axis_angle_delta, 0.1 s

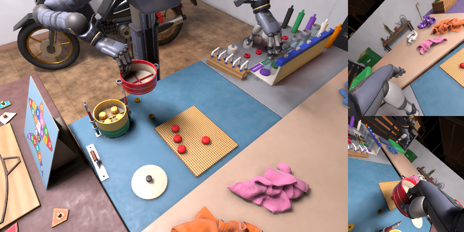R 374 -335 290, 20 16 -97, 74 62 26, 0, tips 17 40 123, 21 54 126, 3 48 124, -12 46 121, -28 51 109. L 630 126 343, 0 0 -100, -100 0 0, 96, tips 15 12 123, 21 -106 124, 4 -106 125, -13 -107 122, -28 -104 102. Base. Camera 1056 -576 818, -53 37 -76, 56 83 1

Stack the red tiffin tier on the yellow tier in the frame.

right position: -1.8 -5.2 0.6; rotation: -0.20 0.14 -0.97 2.1; gripper: 0.0; thumb: -0.2 3.5 -2.0; index: -0.1 -2.5 -1.3; middle: 0.2 -1.0 -0.6; ring: 0.1 -0.3 -0.2; little: -0.1 -0.2 -0.1
left position: 0.0 0.0 0.0
